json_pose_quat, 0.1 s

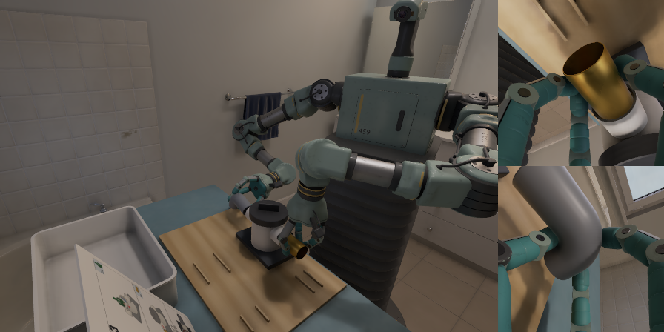R 422 -316 77, 98 -17 -7, -10 -82 56, 39, tips 0 -29 147, 24 12 146, -24 13 146. L 495 -44 83, -3 -8 -100, 94 -33 0, 24, tips 0 41 147, 4 -7 144, -9 -7 143. Base. Camera 1000 179 525, -73 -56 -40, -62 78 3
{"right": {"position": [0.422, -0.316, 0.077], "rotation": [0.258, 0.715, 0.154, 0.631], "gripper": 0.039, "thumb": [0.000, -0.029, 0.147], "index": [0.024, 0.012, 0.146], "middle": [-0.024, 0.013, 0.146]}, "left": {"position": [0.495, -0.044, 0.083], "rotation": [0.024, 0.815, 0.578, -0.036], "gripper": 0.024, "thumb": [0.000, 0.041, 0.147], "index": [0.004, -0.007, 0.144], "middle": [-0.009, -0.007, 0.143]}, "base": [0.000, 0.000, 0.000]}

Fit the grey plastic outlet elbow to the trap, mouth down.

{"right": {"position": [0.427, -0.307, 0.076], "rotation": [0.238, 0.733, 0.158, 0.618], "gripper": 0.024, "thumb": [0.000, -0.015, 0.142], "index": [0.019, 0.003, 0.142], "middle": [-0.017, 0.003, 0.142]}, "left": {"position": [0.494, -0.046, 0.084], "rotation": [0.024, 0.816, 0.577, -0.036], "gripper": 0.028, "thumb": [0.000, 0.036, 0.146], "index": [0.019, -0.012, 0.146], "middle": [-0.023, -0.013, 0.146]}}
